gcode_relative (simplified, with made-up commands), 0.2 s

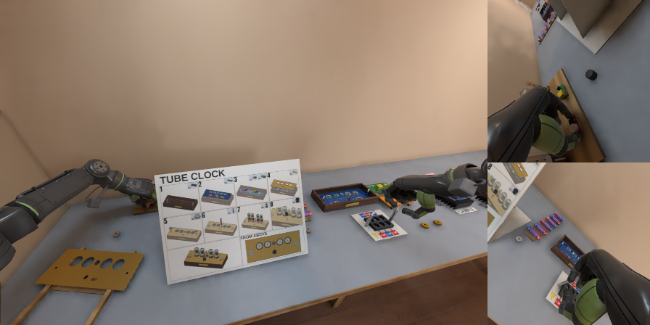R 536 -322 975, -1 0 -100, 84 55 -1, 4, tips 17 33 106, 18 61 108, 7 44 74, -10 40 66, -22 39 59. L 533 499 832, 23 13 -96, -42 91 2, 14, tips 15 -27 125, 15 -69 125, 6 -43 74, -10 -40 66, -21 -39 59. Base. Camera 110 20 1338, 84 18 -52, 21 -98 0

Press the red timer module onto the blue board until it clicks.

T1 G91 G1 X0.0 Y0.0 Z0.0 A0.0 B0.0 C0.0 S4.2
T2 G91 G1 X0.0 Y0.0 Z0.0 A0.0 B0.0 C0.0 S9.7
T2 M100 (thumb) 0.0 -0.8 -0.9
T2 M100 (index) 0.0 -0.2 -0.8
